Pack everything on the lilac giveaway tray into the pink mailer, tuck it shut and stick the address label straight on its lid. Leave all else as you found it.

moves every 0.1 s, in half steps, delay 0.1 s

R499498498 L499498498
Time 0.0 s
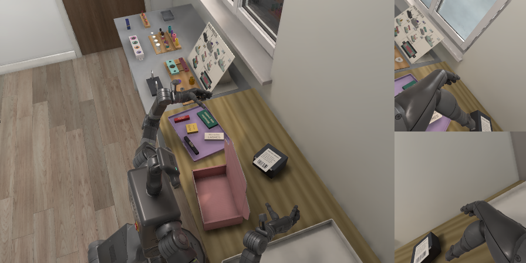C548 R579794402518536592598495483096t515488623i521606624m504606625r487607622l472604602e518827307 L504772542589530465467487406096t515512623i521394624m504394625r487393622l472396602e423826551

Lm500502500
Li498500500m500519499r500511501l500502501
R498498501 Li496500500m500544485r500542494l502524507
L498498501i495500500m502555462r502563467l506554496
Lm502541456r503551448l507561468
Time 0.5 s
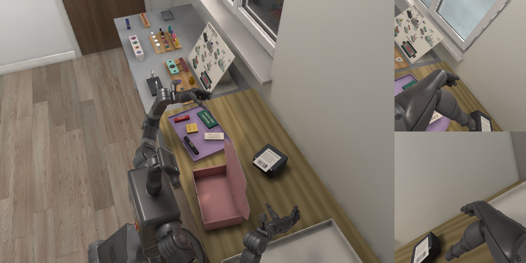C548 R579794402518536592598495483096t515488623i521606624m504606625r487607622l472604602e518827307 L504772541589530465467487406086t515512623i518395624m504427618r487422620l473410608e423826551

Li498500500m502518469l505539455
Ll501511465
Lm500501493l500499483
Lr500500495
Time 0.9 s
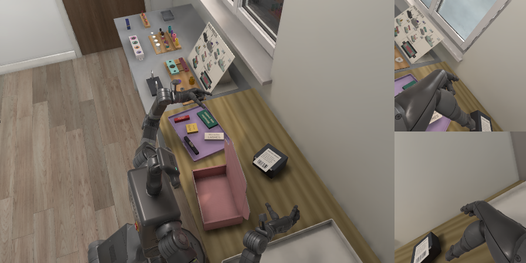C548 R579794402518536592598495483096t515488623i521606624m504606625r487607622l472604602e518827307 L504772542589530465467487406072t515512623i516395624m506456579r490460571l478461564e423826551

Rm500498500 Ll501500497
Ri498500500m500481499r500489501l500498501
Ri496500500m500456485r500458494l502476507
Ri495500500m502445462r502437467l506446496
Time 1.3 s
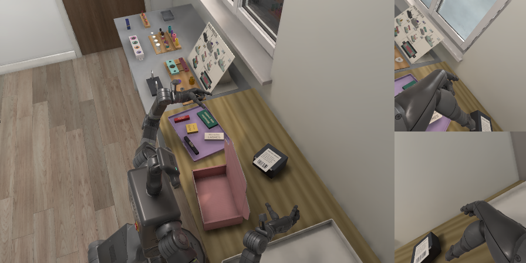C548 R579794402518536592598495483096t515488623i520606624m504594625r487600622l472602603e518827307 L504772542589530465467487406072t515512623i516395624m506457575r490460567l479461560e423826551

Rm502458456r503449447l507439468
Ri498500500m502482469r502476456l505461455
Rr501496479l501489465
Rm500499494l500501483
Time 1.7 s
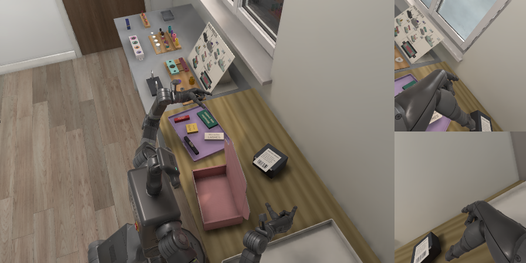C548 R579794402518536592598495483071t515488623i516604624m506544580r490539572l479538570e518827307 L504772542589530465467487406072t515512623i516395624m506457575r490460567l479461560e423826551

Rm500500495r500500498
R499494498r500501496l501500497 L497494499
R497484499e495482498 L497484497e493486498
R497470497r500500498e492466496 L495470498e490472497
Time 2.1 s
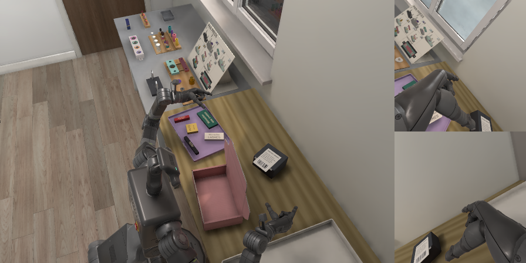C548 R579793402518536592598495483072t515488623i516605624m506544574r490540568l479539560e518826307 L504771542589530465467487406072t515512623i516395624m506457575r490460567l479461560e423825551

R495454498501500497500r500500499e488452496 L495456498501500497500e487458494
R495450498e491450499 L495450498e485450494
R497440499e497444503 L497440499e484436497
R500444500e499448504 L500442500e489438498
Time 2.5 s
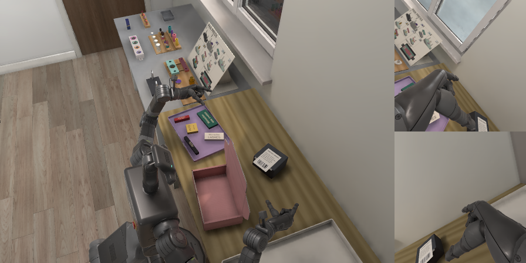C548 R579784402518535592598494483072t515488623i516605624m506544574r490540566l479539560e516816307 L503762541589529465467488406072t515512623i516395624m506457575r490460567l479461560e420814550

R500450500e498452505 L502448499e492446496
R502454499e494452502 L500454500e494452496
R502458499e494454500 L500460500e496458495
R500456500e496456501 L500458500e496456495
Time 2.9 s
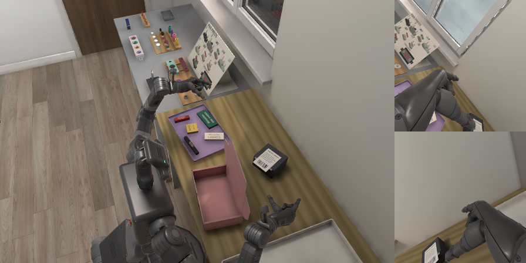C548 R579774402518535592598494483072t515488623i516605624m506544574r490540566l479539560e516806307 L503752541589529465467488406072t515512623i516395624m506457575r490460567l479461560e418804550

R500458500e494458502 L502458499e496458495
R502458499e494454500 L502456499e496456495
R502458499e494452500 L502456499e497454497
R500458500e496454501 L500456500e497454497
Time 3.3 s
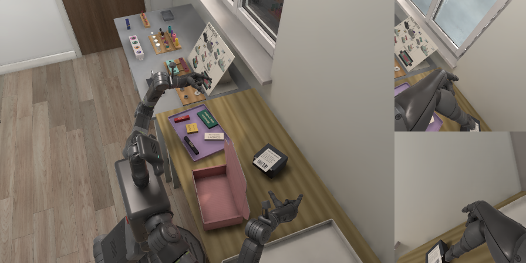C548 R579766402518535592598494483072t515488623i516605624m506544574r490540566l479539560e514797307 L503744541589529465467488406072t515512623i516395624m506457575r490460567l479461560e417796549

R500458500e497456503 L500458500e499456496
R502456499e496454501 L503456501e499454496
R502456499e498452501 L503456501499500503500e499452498
R502458499499500503500e498454501 L502458499e499456498
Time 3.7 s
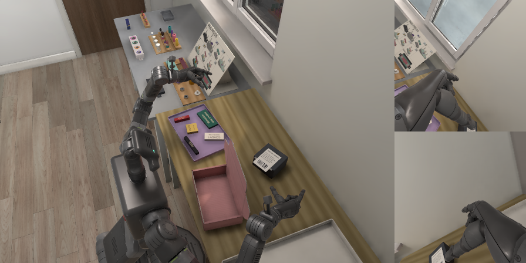C548 R579757402518535592598494483072t515488623i516605624m506544574r490540566l479539560e514788308 L504735541589529465467487406072t515512623i516395624m506457575r490460567l479461560e417786548

R500460500e497454499 L502460499e499458498
R500462500e495456498 L502462499e499464496
R500472500e492462494 L500472500e496472495
R502484499e494476496 L500484500
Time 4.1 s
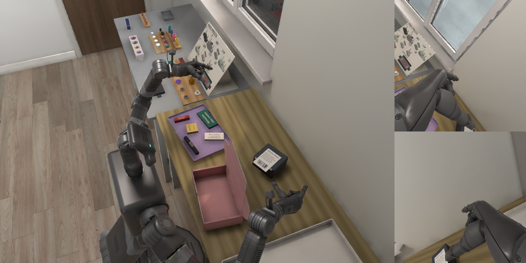C548 R579750402517536592598495483072t515488623i516605624m506544574r490540566l479539560e513780307 L504728541589530465467487407072t515512623i516395624m506457575r490460567l479461560e417779548

hold
hold
hold
R497496499
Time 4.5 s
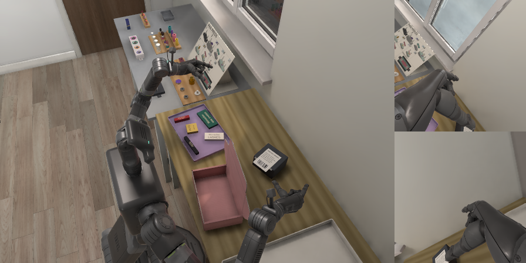C548 R580749402517536592598495483072t515488623i516605624m506544574r490540566l479539560e513779307 L504727542589530465467487406072t515512623i516395624m506457575r490460567l479461560e417779547

hold
B499500499
B494503494
B485508486
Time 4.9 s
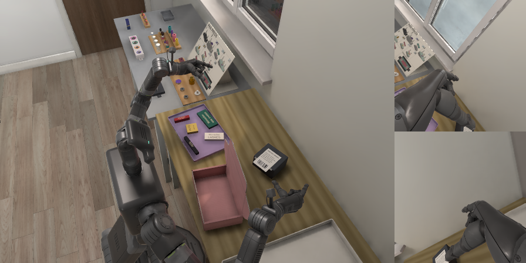C548 R579749402518536592598495483072t515488623i516605624m506544574r490540566l479539560e511778306 L504727541589530464467487407072t515512623i516395624m506457575r490460567l479461560e416778548

B474514476
B464519466
B455524458
B449528453
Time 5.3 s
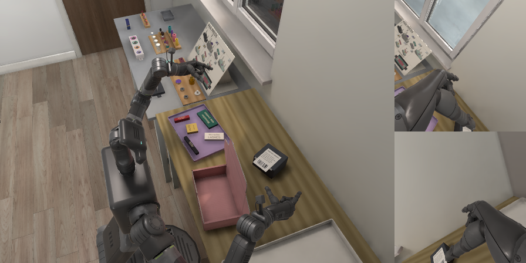C548 R565749392525536590597495475072t515488623i516605624m506544574r490540566l479539560e484778301 L501727537585530457460487410072t515512623i516395624m506457575r490460567l479461560e413779551

B445531449
B442533445
B443533445
B444532447
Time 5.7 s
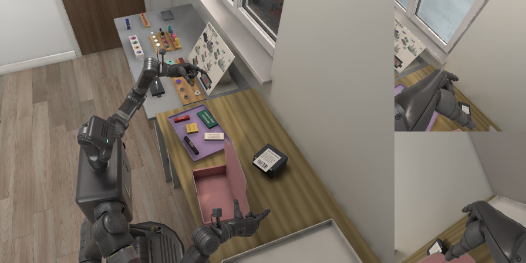C548 R532749377538536585592495461072t515488623i516605624m506544574r490540566l479539560e439778300 L492727530578530445446487417072t515512623i516395624m506457575r490460567l479461560e408778557

B447530449
B451527454
L502498499 B459522461
B467517469
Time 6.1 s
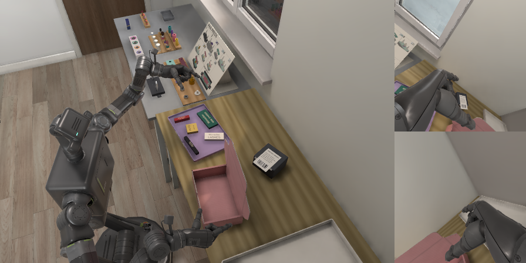C548 R500748368550536579585495448072t515488623i516605624m506544574r490540566l479539560e400778305 L482726525569529434435487425072t515512623i516395624m506457575r490460567l479461560e404778564

B477512478
B487507488
hold
hold
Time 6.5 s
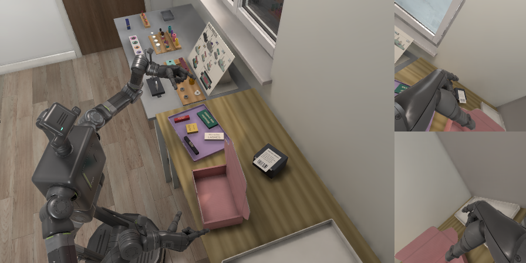C548 R488748366555536575582495443072t515488623i516605624m506544574r490540566l479539560e388779308 L479727524565529430431487429072t515512623i516395624m506457575r490460567l479461560e403778566

hold
hold
hold
hold
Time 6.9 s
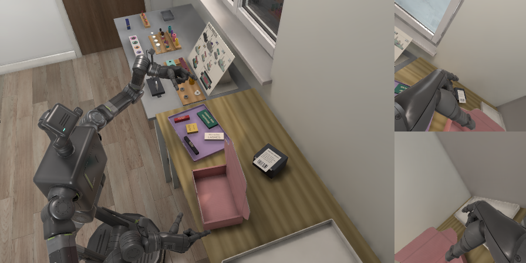C548 R489749365555536576582495443072t515488623i516605624m506544574r490540566l479539560e388778307 L480727523565530430431487429072t515512623i516395624m506457575r490460567l479461560e403778566

hold
hold
hold
hold
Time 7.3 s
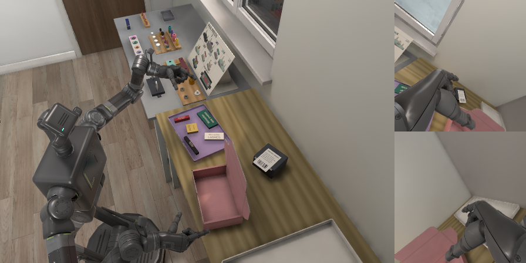C548 R488749365555536576582495443072t515488623i516605624m506544574r490540566l479539560e388778307 L479727523565530430431487429072t515512623i516395624m506457575r490460567l479461560e403778566

R500498500502500499500
R499496504506498500500
R499496511514496504500
R501492516521494506500e504500501
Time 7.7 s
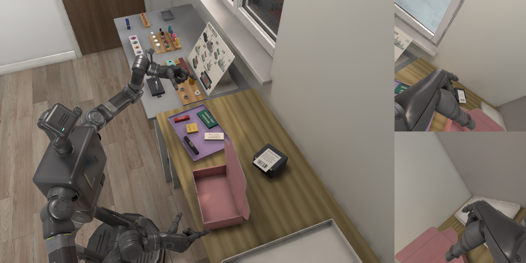C548 R488748366554534577582497444072t515488623i516605624m506544574r490540566l479539560e388779308 L479727523565530430431487429072t515512623i516395624m506457575r490460567l479461560e403778566

R503488520528492507500e507500502
R502484525537488509500e508504504
R501482527546486510500e511508507
R501476529553484512500e513508508
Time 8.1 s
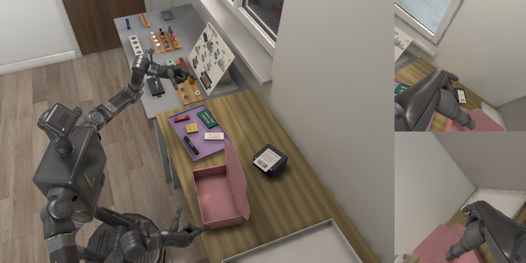C548 R489746371547519586586513450072t515488623i516605624m506544574r490540566l479539560e390780308 L479727523565530430431487429072t515512623i516395624m506457575r490460567l479461560e403778566

R504470530562484515500e516510509
R505460528568482519500e518508509
R508456523575482523500e518506509
R510450516581480525500e521508512
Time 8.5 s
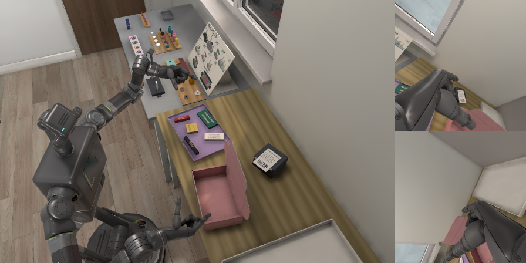C548 R489738377536485592587540472072t515488623i516605624m506544574r490540566l479539560e393781310 L479727523565530430431487429072t515512623i516395624m506457575r490460567l479461560e403778566

R513446506588478529500e522512514
R518444496593478532500e525514517
R525444485599478536500e525512517
R531446474602476539500e525510517
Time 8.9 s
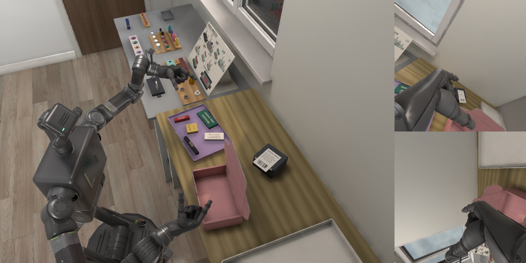C548 R492726377532440573577562517072t515488623i516605624m506544574r490540566l479539560e398783313 L479727523565530430431487429072t515512623i516395624m506457575r490460567l479461560e403778566

R538452462606474544500e527510518
R546462450609474547500e528510520
R555478445612474548500e529510522
R564492440614474550500e529508522
